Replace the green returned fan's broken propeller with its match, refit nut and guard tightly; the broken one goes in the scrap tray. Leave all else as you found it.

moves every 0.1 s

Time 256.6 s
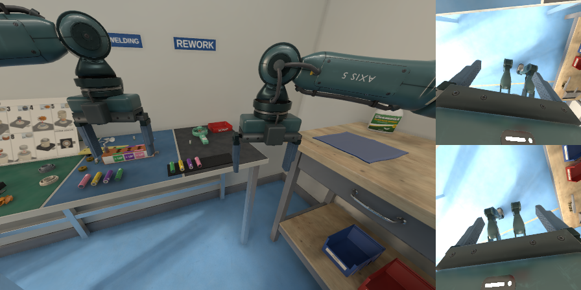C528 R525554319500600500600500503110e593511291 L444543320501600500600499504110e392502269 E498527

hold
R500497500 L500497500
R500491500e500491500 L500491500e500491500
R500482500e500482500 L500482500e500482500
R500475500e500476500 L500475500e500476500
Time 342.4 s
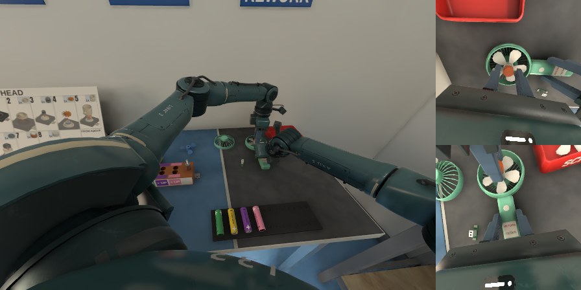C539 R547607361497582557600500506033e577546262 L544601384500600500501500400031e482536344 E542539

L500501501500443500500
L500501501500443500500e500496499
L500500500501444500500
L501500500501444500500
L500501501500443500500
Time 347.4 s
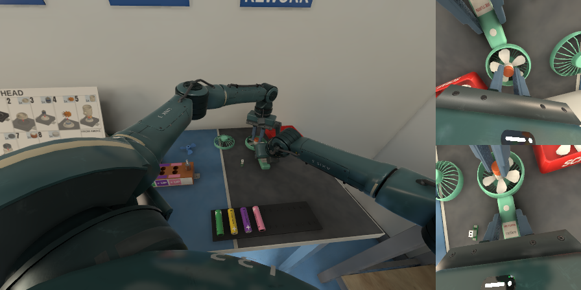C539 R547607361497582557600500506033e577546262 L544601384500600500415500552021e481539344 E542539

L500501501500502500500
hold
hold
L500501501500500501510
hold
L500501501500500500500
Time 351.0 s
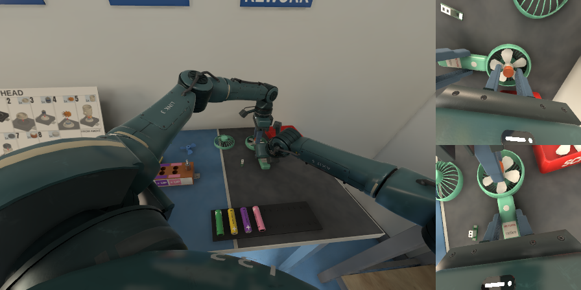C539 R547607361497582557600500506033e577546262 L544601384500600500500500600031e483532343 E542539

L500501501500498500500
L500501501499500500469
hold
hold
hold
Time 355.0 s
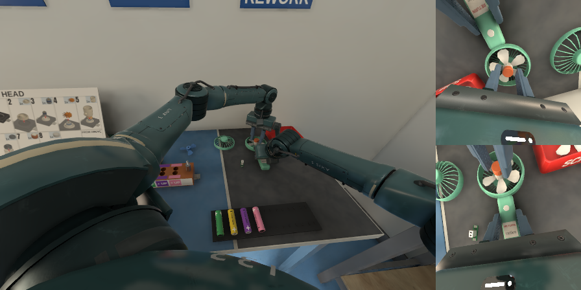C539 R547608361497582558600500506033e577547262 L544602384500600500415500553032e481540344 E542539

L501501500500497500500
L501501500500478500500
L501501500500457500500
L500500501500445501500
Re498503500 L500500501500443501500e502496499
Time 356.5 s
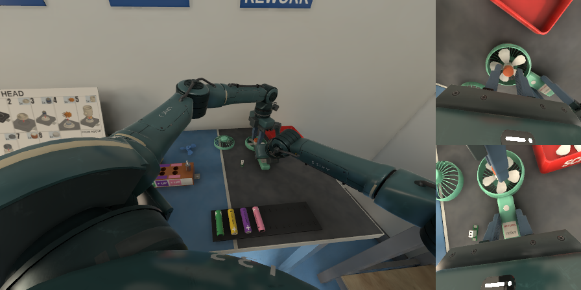C539 R547608361497582558600500506033e577547262 L544602384500600500549500413032e482538344 E542539

L500501500500443500500
L501501501501443500500
L500502501501443500500e500499500
L500501501500443500500
L500500500500443500500e503496500
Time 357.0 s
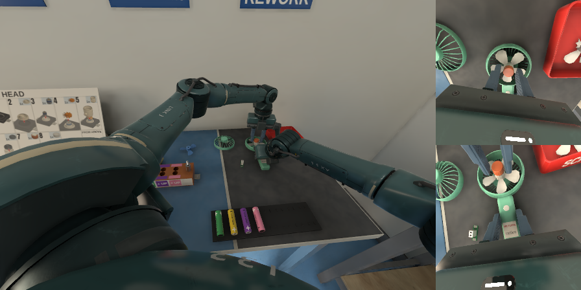C539 R547609361497582558600500506033e577547262 L544602384500600500599500486032e482537344 E542539

L500501500500443500500
L500501501501444500500
L500501501501444500500e501498500
L500501501500443500500
L501500501500443500500e502495498
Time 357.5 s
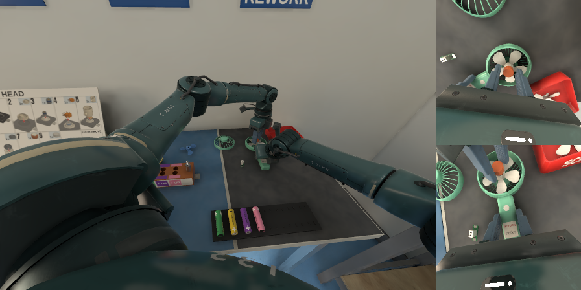C539 R547608361497582558600500506033e577547262 L544602384500600500555500583032e482536344 E542539

L500500500501443500500
L501500500501447500500
L500501501500466500500
L500501501500487500500
hold
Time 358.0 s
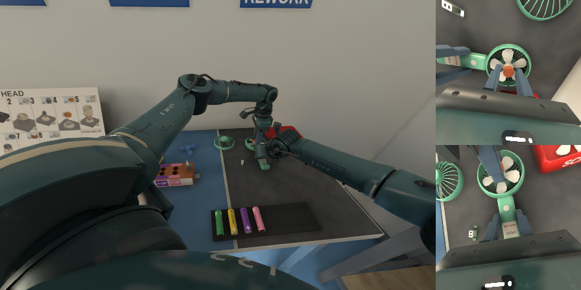C539 R547608361497582558600500506033e577547262 L544602384500600500498500600032e483534344 E542539

L500500501500500500469
hold
L501501500
hold
L501501500500504500500
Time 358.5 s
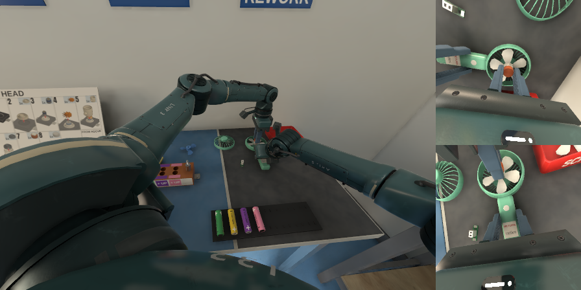C539 R547608361497582558600500506033e577547262 L544602384500600500498500600021e483534344 E542539

L500501500500521500500
L500501500499541500500e499500500
L500501500499552500500
L500501500499554500500
L500501500499553500500
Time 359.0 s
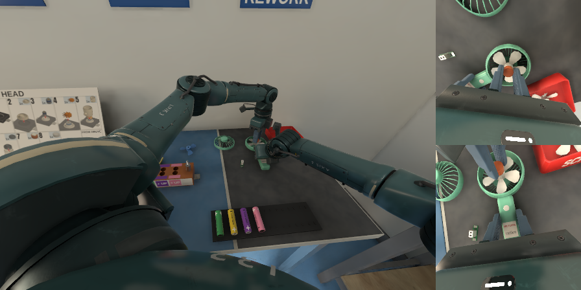C539 R547608361497582558600500506033e577547262 L544602384500600501568499573021e482535344 E542539

L500501500499554500500e501502501
L500502500498554501500
L500502499499554501500
L500502499499554501500e501501500
L499502499499554501500
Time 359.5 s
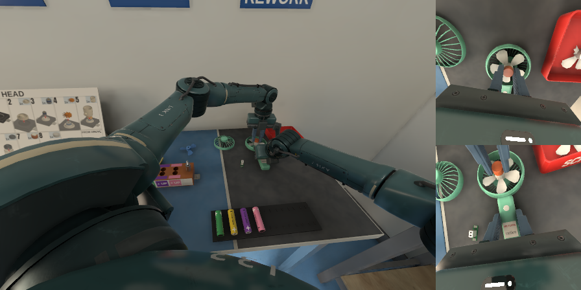C539 R547609361497582558600500506033e577547262 L544602384501600501599499485021e482537344 E542539

L499502499499554501500
L499502499498554501500
L499502499499554502500e501502499
L499502499499553502500
L499502500499553501500
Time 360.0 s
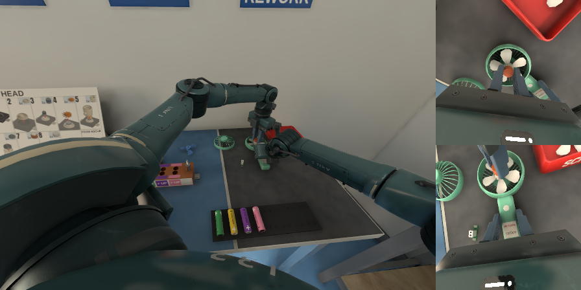C539 R547608361497582558600500506033e577547262 L544602384501600500545500410021e481537344 E542539

L499502500499554501500e502502500
L499502500499554501500
L499502500499553501500
L499502500499554501500e500500499
L499502500499554501500
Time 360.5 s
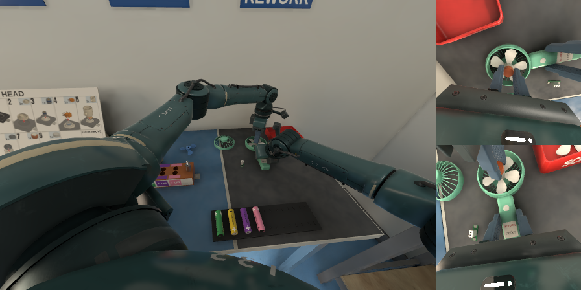C539 R547608361497582558600500506033e577547262 L544602384500600500451501413021e482538344 E542539

L499502501499554501500
L499502501499550500500
L499502501499532500500
L500502500499513501500
L500502500
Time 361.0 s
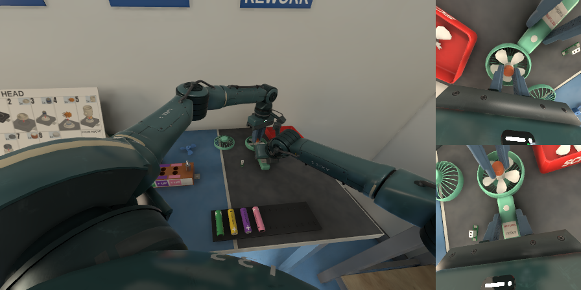C539 R547608361497582558600500506033e577547262 L544602384500600500412500452020e481539344 E542539

hold
L500502500500501500516
hold
hold
L500500501
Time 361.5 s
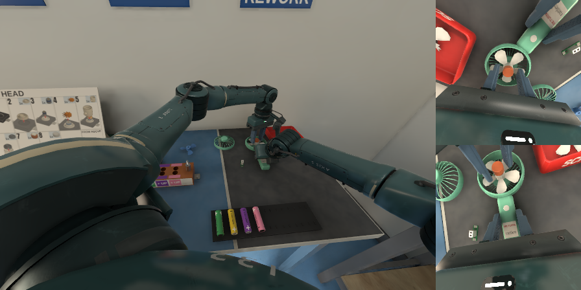C539 R547608361497582558600500506033e577547262 L544602384500600500412500453036e481540344 E542539

L500498501
L497486501
L491476502500500500512e489483502
L475478505
L459488507
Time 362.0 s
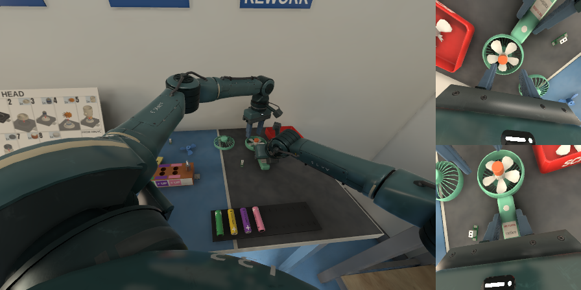C539 R546608361497582558600500506033e576547262 L537594385500600501411500453048e476535345 E542539

L450496508
L449499508
L450501508
L452504508
L462511506
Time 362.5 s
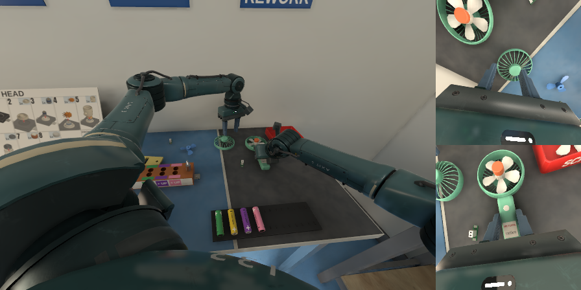C539 R547608361497582558600500506033e577547262 L511594389500600501412501453048e451535347 E542539

L474518505
L488515503e493501499
L496506501e499497500
Le500498500
hold
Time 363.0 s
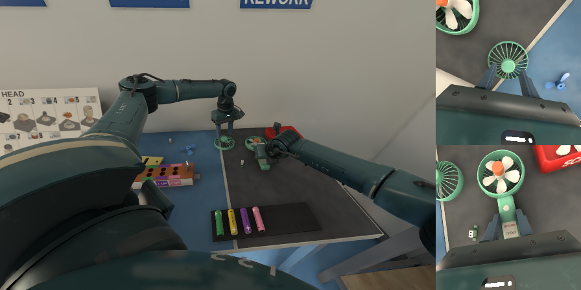C539 R547609361497582558600500506033e577547262 L506599389500600500411500454048e446536346 E542539

hold
hold
hold
L501508501
L501515501
L501516500
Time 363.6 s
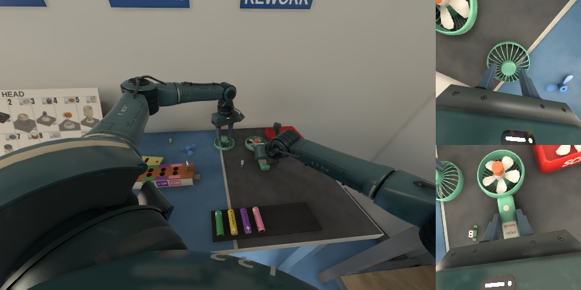C539 R547609361497582558600500506033e577547262 L506603389500600500412500453048e447537346 E542539

L500513500
hold
L500503501
L500503501499500500460
L500503501499500501460
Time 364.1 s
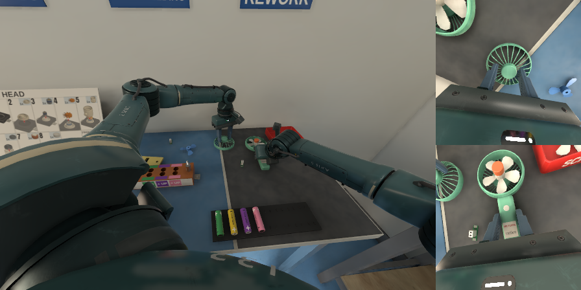C539 R547609361497582558600500506033e576547262 L507605390501600500411501453039e447538346 E542539

L499503500500500501460
L499503500500500501465
hold
hold
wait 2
L499489500499494501500
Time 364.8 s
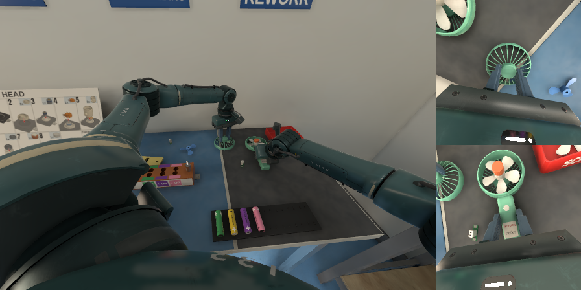C539 R547609361497582558600500506033e577547262 L507605389500600501411501454030e447538346 E542539

L500475500499488501500
L506465501500485500500
L511466499500483500500
L521474498500481500500e516488501
L529484497500481500500e525490502
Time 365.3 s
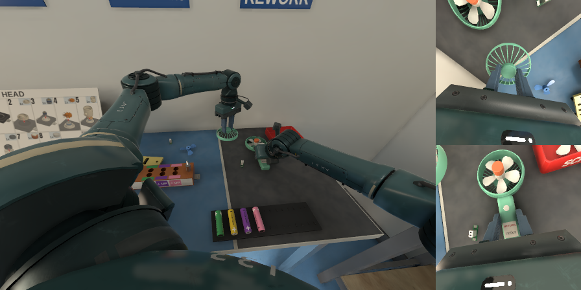C539 R547609361497582558600500506033e577547262 L511590389500600500427500431030e450533346 E542539

L537494495500482500500e532494502
L543498495501481500500e537498501
L545501494501481500500e540498499
L545502494500482500500
L541503495500482499500
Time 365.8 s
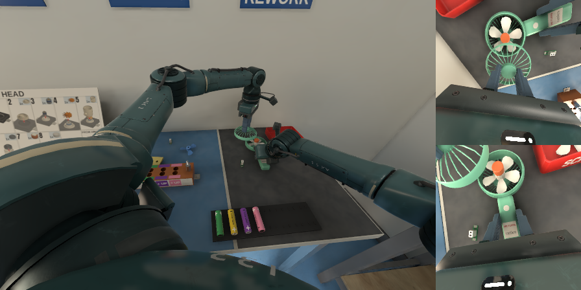C539 R547608361497582558600500506033e577547262 L530588386500600500451500413030e470531346 E542539

L535507496500482500500
L525516497501483500500
L515522498501486500500
L506518500
L502507500500498499500
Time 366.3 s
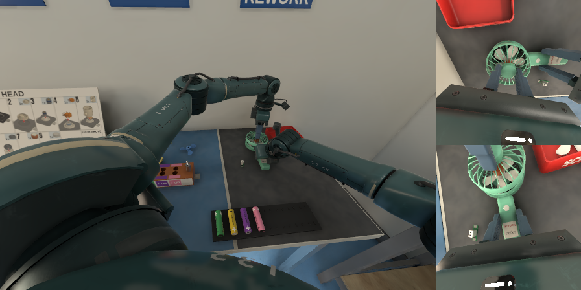C539 R547608361497582557600500506033e577547262 L544595384500600500479500402030e481535344 E542539

hold
L500500501
hold
hold
hold
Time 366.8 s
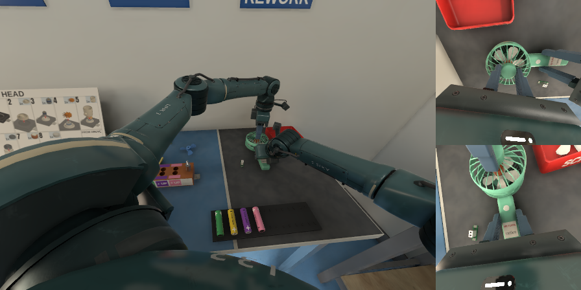C539 R547608361497582557600500506033e577547262 L544595384500600500479501402030e481535344 E542539

L499504501
L499507501
L500509500
L501508500
L500507500
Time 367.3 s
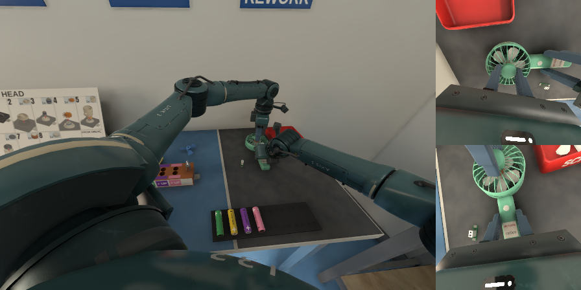C539 R547608361497582557600500506033e577547262 L544598384500600501479501402030e481537344 E542539

L500506501
L500505501
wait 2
L500507501
L500510501
L500513501
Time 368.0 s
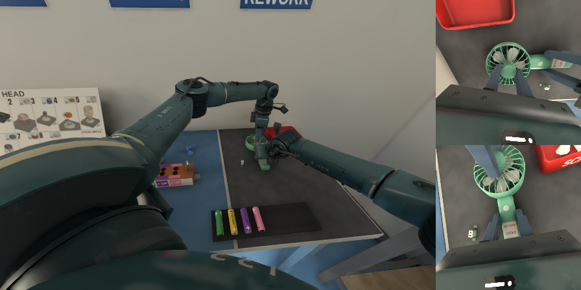C539 R547609361497582557600500506033e577547263 L544598384500600500479500402030e482538344 E542539

L500517501
L499520501
L499522501
L499522501499500501500
hold
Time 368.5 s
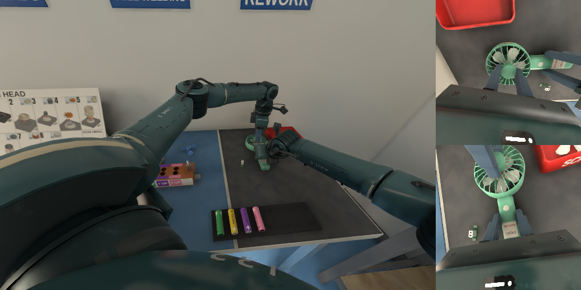C539 R547609362497582557600500505033e576548263 L545599385501600501479501402030e482538345 E542539

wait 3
L499518501
L500513501
L500508501e500498499
L500503501
L500500501
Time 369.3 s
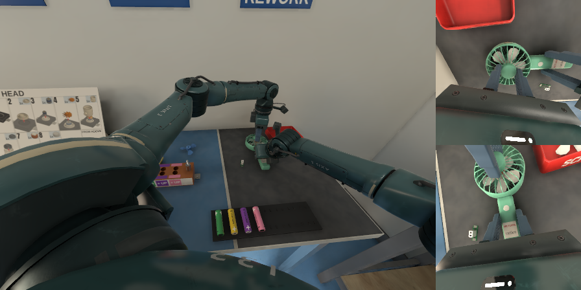C539 R547608361497582558600500505033e577547263 L544598384501600500479501402030e481537344 E542539

L500498501
hold
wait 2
R499503499 L500499500
R499500499498500500523 L500501500500500501526
hold
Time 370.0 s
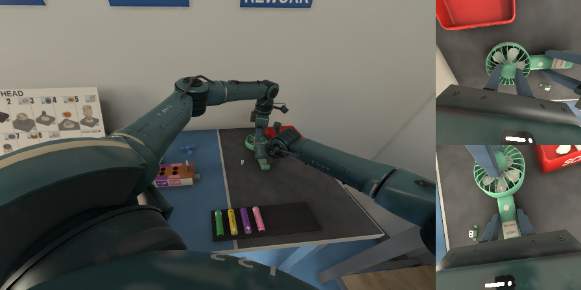C539 R546608361497582557600500505041e577547262 L544598384500600501479501402035e481536344 E542539

hold
R500500500
hold
hold
R500497499 L500499500
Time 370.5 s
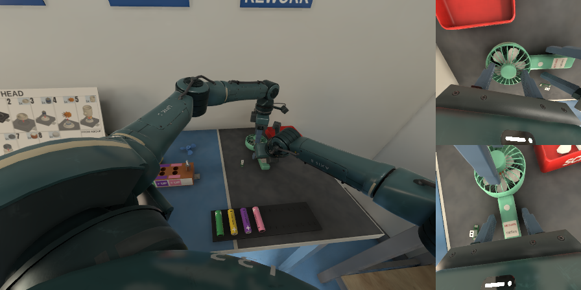C539 R546608361497583556600500505056e576547262 L544598384500600500479500402056e482536344 E542539

R501484496 L499487500
R501468490500500500524 L498472501500500499524
R502458480 L489463502
R502456472 L478462503
R502460470 L468464504
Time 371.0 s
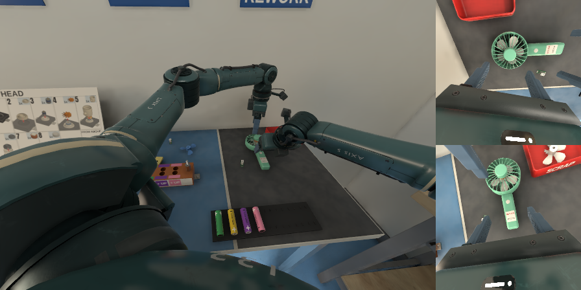C539 R547590352497582556600500505080e585536258 L538583385501600501479501402080e476531345 E542539

R501467472 L464468505e467483503
R501481483 L466474505e470485501
L471479504499500501500
L483489502
L494496501
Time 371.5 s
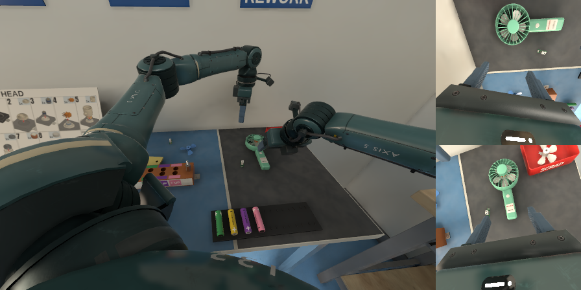C539 R547583346497583556600500505080e590529253 L524573386500600500479500402080e462525345 E542539

hold
hold
hold
hold
hold
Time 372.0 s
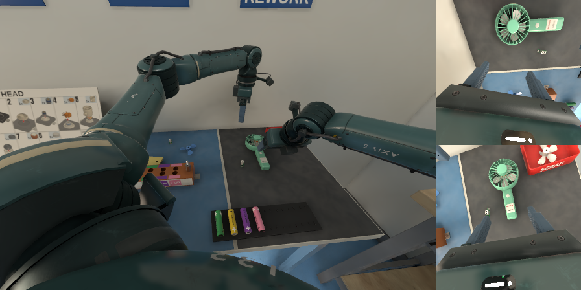C539 R547583346497583556600500505080e590529253 L524572386500600500479500402080e463525345 E542539

hold
hold
hold
hold
hold
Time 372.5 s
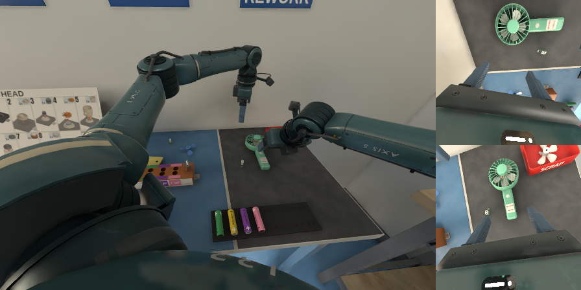C539 R547583346497583556600500505080e590529253 L524572386500600500479500402080e463525345 E542539

done
